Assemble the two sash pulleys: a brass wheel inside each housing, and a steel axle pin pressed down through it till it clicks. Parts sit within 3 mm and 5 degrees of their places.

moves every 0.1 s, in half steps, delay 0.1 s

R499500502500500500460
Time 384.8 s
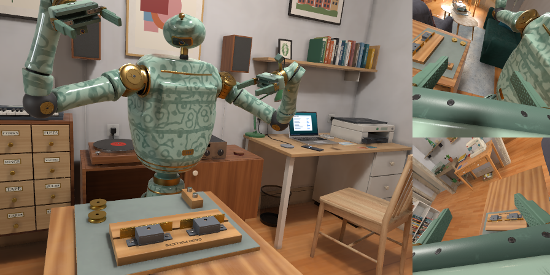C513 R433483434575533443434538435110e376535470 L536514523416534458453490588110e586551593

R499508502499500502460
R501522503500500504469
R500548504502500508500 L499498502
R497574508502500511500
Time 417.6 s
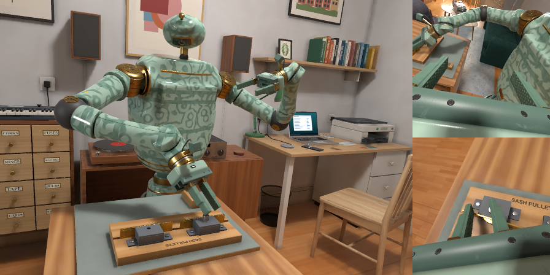C513 R511586419560565454440499420028e407538455 L536515524416534458453490588110e586551594

R488468533503490502500
R475468565502480501500
R467484584502474501500e447474511
R466500590500470500500
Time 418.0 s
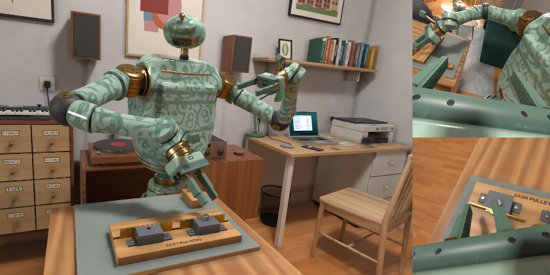C513 R507581429563567461448500415034e399533457 L536514523416534458453490588110e586551593

R466506593500470500500
R464508596500470500500
R465506594500470500500
R465506592502470501500
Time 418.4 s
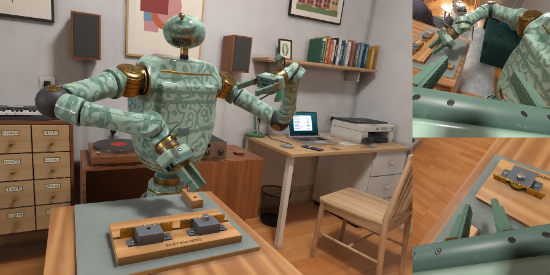C513 R499582449570567476468499405034e388531461 L536514523416534458453490588110e586551593

R469506582502474501500
R474506569500478500500
R480504554500482500500
R485502538500488500500
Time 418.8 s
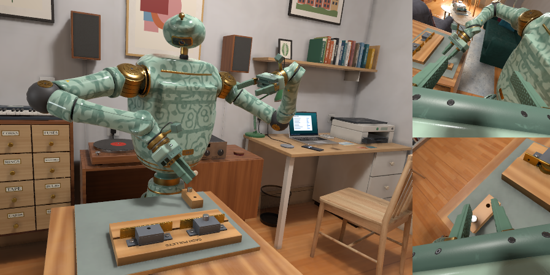C513 R493583465573567489485499401034e382528464 L536514523416534458453490588110e586551593

R491502521502494501500
hold
hold
hold
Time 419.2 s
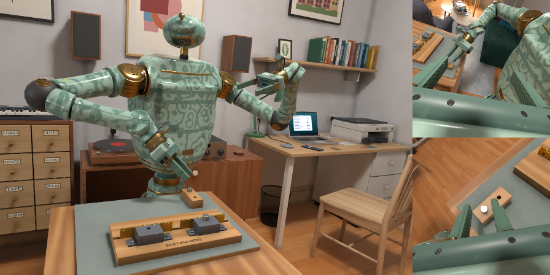C513 R492583469573568492489500401034e381528465 L536514523416534458453490588110e586551593

R510514499
R520528499
R517532499e519516489
R508530498
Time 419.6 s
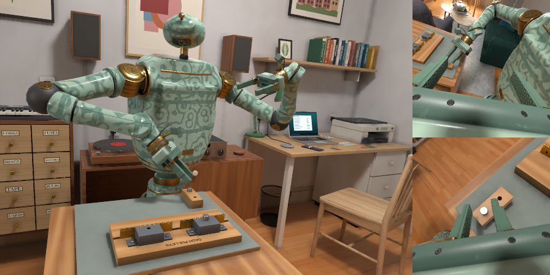C513 R494587468573568492489500401034e385531463 L536515523416534458453490587110e586551593

R503524499498500499500
R499522502
R500512500
hold
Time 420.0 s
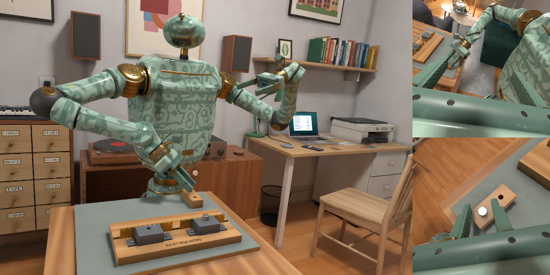C513 R495593468574567492489500401034e386533463 L536514523416534458453490588110e586551593

hold
R499498502500500500474
hold
hold
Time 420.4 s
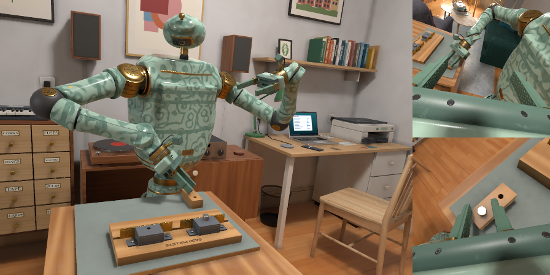C513 R495593468574567492489500401015e386533463 L536514523416534458453490588110e586551593

hold
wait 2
R500476500
R498452499
R497440493500502500500
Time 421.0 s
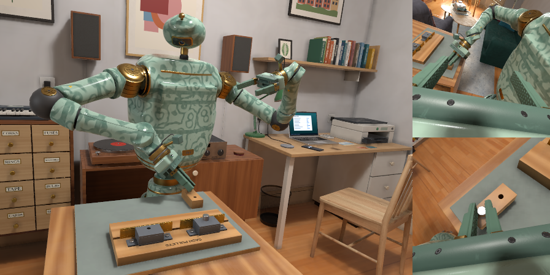C513 R495589468574567492489500401015e385531463 L536515523416534458453490588110e586551593

R494442480500506500500
R488462449500516500500
R479482418501526498500
R475494403501532498500
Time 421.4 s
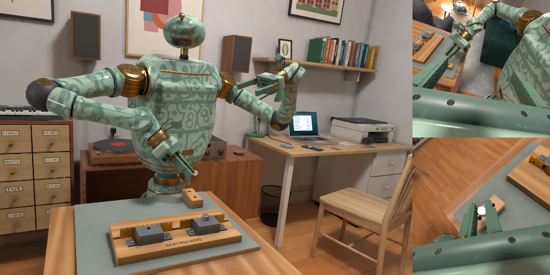C513 R493580460573567486481500402015e382526464 L536515523416534458453490588110e586551593

R473498397500534500500
R472500396500534500500
R472500399500534500500
R471500398498534499500
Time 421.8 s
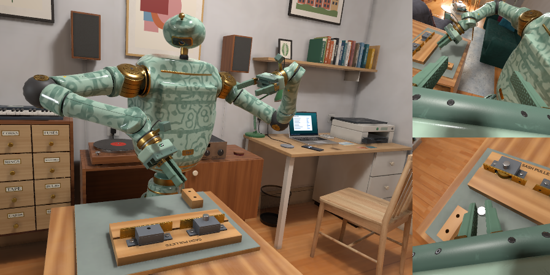C513 R487580437567567469457501410015e380525465 L536515523416534458453490587110e586551593

R471500398497534501500e509500494
R472500399499534502500e516500489
R473500402500532500500e519504489
R474500412500530500500e519506489
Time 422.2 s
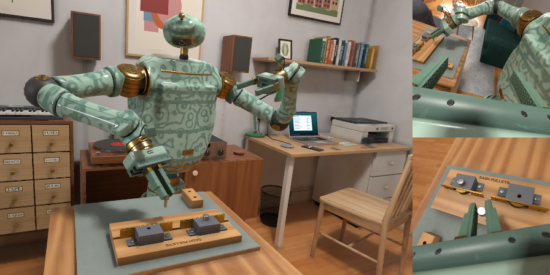C513 R481580415557567453436500423015e383526463 L536514523416534458453490588110e586551594

R477500425500526500500
R483498441499520502500
R488498459497514501500
R494498480498508499500
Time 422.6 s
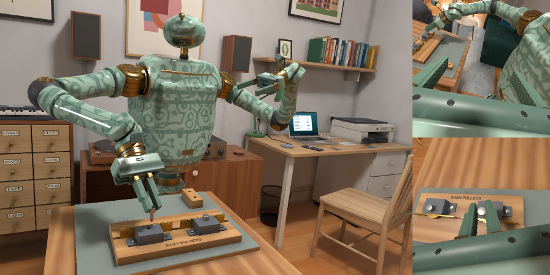C513 R477580400548568444424500435015e386527461 L536515523416534458453490587110e586551594

hold
hold
hold
hold
R498506506
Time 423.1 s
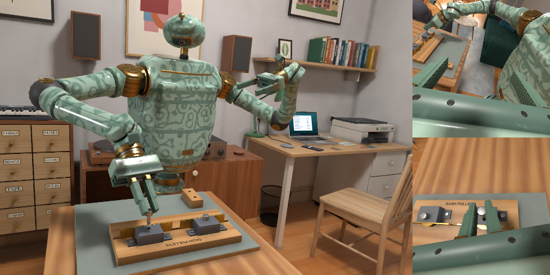C513 R477580398547567442422500437015e387527461 L536515523416534458453490588110e586551593

R497510512
R498514511
R500516504
R500516500
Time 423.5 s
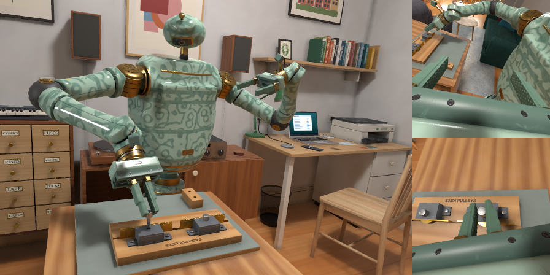C513 R476583400547567443422500437015e386528461 L536514523416534458453490588110e586551593

R500516500
R500516500
R499516502
R499514502
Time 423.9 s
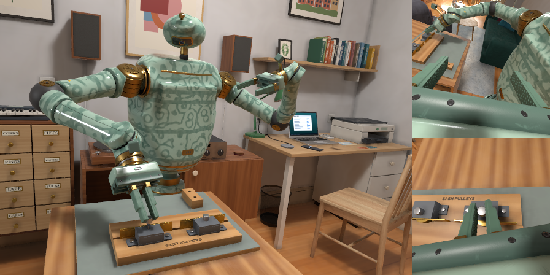C513 R476586400547567442422500437015e387529461 L536514523416534458453490588110e586551593

hold
R499504502
hold
R500500500500500500500
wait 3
R500500500500500500514
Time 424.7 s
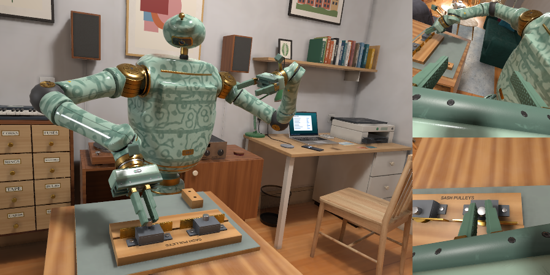C513 R476587400547567442422500437015e387529461 L536515523416534458453490588110e586551593

hold
hold
hold
R499496502
R501486503
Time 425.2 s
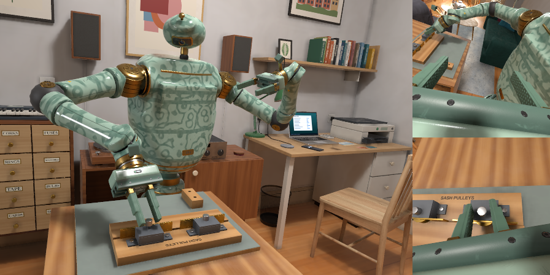C513 R476587400547567442422500437029e387529461 L536515523416534458453490588110e586551593

R502474504502500501500
R511480512
R520492520
R518506516
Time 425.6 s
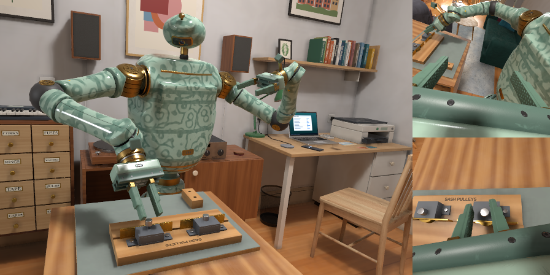C513 R478583401547568443422500437029e388529461 L536514523416534458453490588110e586551593

R507516507
R501520503
R499526502
R499532502
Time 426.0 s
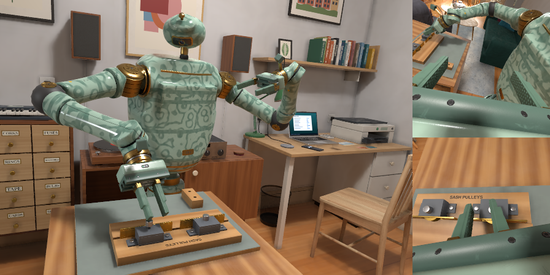C513 R480585403547566442422500437029e388530461 L536514524416534458453490588110e586551594

R498534499
R497530501
hold
hold
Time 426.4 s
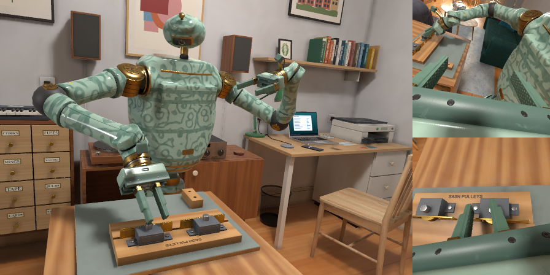C513 R480587403547565441422499437029e389531461 L536514524416534458453490588110e586551594

R496500502
R494468506508500503531
R489430514
R475410531
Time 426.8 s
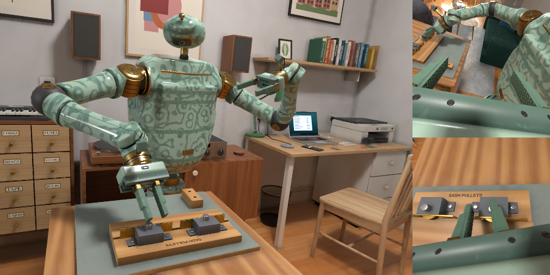C513 R479582403547567443422500437049e386528461 L536515523416534458453490587110e586551593

R471412538
R473424535
R477444528
R484458521
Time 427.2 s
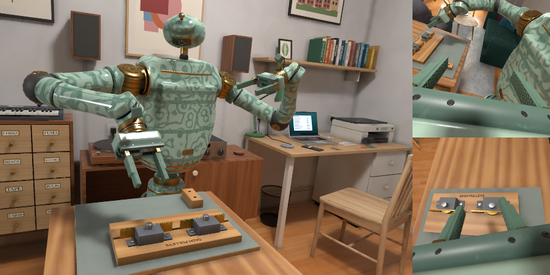C513 R474564411547567443422500437060e378521466 L536514523416534458453490588110e586551593

R491476511
hold
hold
hold
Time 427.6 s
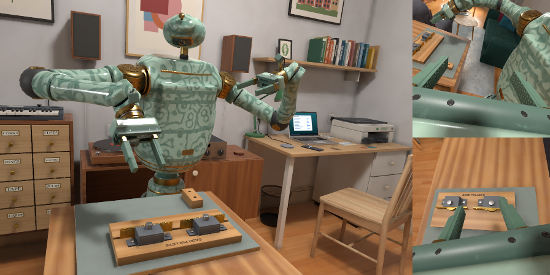C513 R472560413547568443422500437060e377519467 L536514523416534458453490588110e586551593

hold
hold
hold
hold
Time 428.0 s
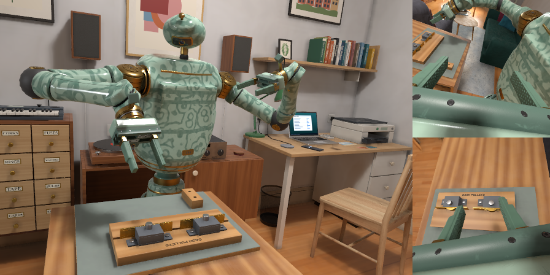C513 R472560413547568443422500437060e377519467 L536514523416534458453490588110e586551593

hold
hold
hold
hold
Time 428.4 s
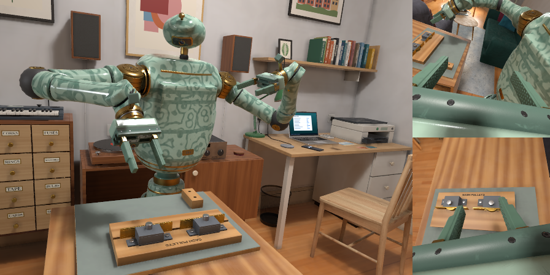C513 R472560413547568443422500437060e377519467 L536514523416534458453490588110e586551593

done
